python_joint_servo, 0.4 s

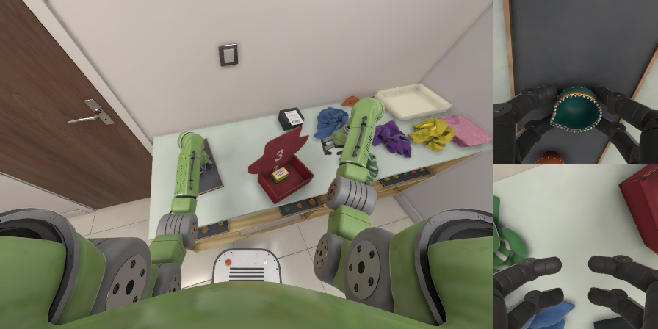R joints 24 11 61 36 49 -130 -66, 571 -400 145, 10 0 -99, 0 100 0, 24, tips 18 -21 131, 18 20 130, -18 20 130, -18 -21 131. L joints 2 -7 48 62 34 -116 -23, 544 234 33, 15 9 -98, -52 86 0, 40, tips 18 28 147, 18 -28 147, -18 -29 147, -18 28 147. Torso joints 728. Base. Head 0 57. Camera 104 -1 761, 54 0 -84, 0 -100 0
right.servo_j([0.412, 0.198, 1.072, 0.624, 0.859, -2.261, -1.159])
right.gripper.move(0.024)
right.move_thumb(0.018, -0.021, 0.131)
right.move_index(0.018, 0.020, 0.130)
right.move_middle(-0.018, 0.020, 0.130)
right.move_ring(-0.018, -0.021, 0.131)
left.servo_j([0.034, -0.114, 0.841, 1.080, 0.591, -2.027, -0.397])
left.gripper.move(0.040)
left.move_thumb(0.018, 0.028, 0.147)
left.move_index(0.018, -0.028, 0.147)
left.move_middle(-0.018, -0.029, 0.147)
left.move_ring(-0.018, 0.028, 0.147)
torso.move(0.728)
base.move(0.000, 0.000, 0.000)
head.move(0.001, 1.001)

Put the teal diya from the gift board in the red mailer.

right.gripper.move(0.025)
right.move_thumb(0.018, -0.020, 0.131)
right.move_index(0.018, 0.019, 0.130)
right.move_middle(-0.018, 0.019, 0.130)
left.gripper.move(0.033)
left.move_thumb(0.018, 0.025, 0.146)
left.move_index(0.018, -0.024, 0.146)
left.move_middle(-0.018, -0.025, 0.146)
left.move_ring(-0.018, 0.025, 0.146)
head.move(0.000, 1.001)
